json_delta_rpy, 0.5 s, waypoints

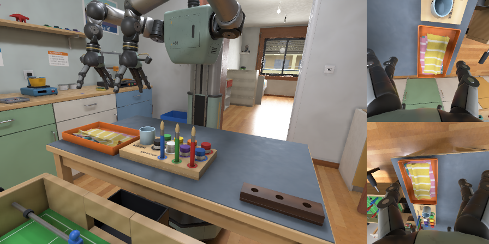R 550 -200 213, 12 2 -99, -98 -16 -12, 126, tips 0 -73 146, 23 102 129, 0 73 147, -23 103 129. L 519 14 216, 11 2 -99, 98 17 12, 126, tips 0 73 145, 23 -103 129, 0 -73 147, -23 -102 130. Base. Camera 1026 658 318, -77 -56 -29, -59 80 2

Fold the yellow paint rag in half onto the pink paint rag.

{"right": {"position": {"x": -33.0, "y": -9.7, "z": 8.4}, "rotation": {"roll": 0.2, "pitch": 0.5, "yaw": 0.0}, "thumb": {"thumb_x": 0.0, "thumb_y": -2.9, "thumb_z": -1.1}, "middle": {"middle_x": 0.0, "middle_y": 0.0, "middle_z": 0.2}, "ring": {"ring_x": 0.0, "ring_y": 0.5, "ring_z": -0.1}}, "left": {"position": {"x": -33.4, "y": -5.1, "z": 8.6}, "rotation": {"roll": 0.0, "pitch": 0.3, "yaw": 0.0}, "thumb": {"thumb_x": 0.0, "thumb_y": 2.7, "thumb_z": -0.1}, "index": {"index_x": 0.0, "index_y": -0.4, "index_z": -0.2}, "middle": {"middle_x": 0.0, "middle_y": -1.2, "middle_z": 0.2}, "ring": {"ring_x": 0.0, "ring_y": -1.3, "ring_z": -1.2}}, "base": {"forward": -0.1, "left": 0.2, "turn_left": 0.0}}
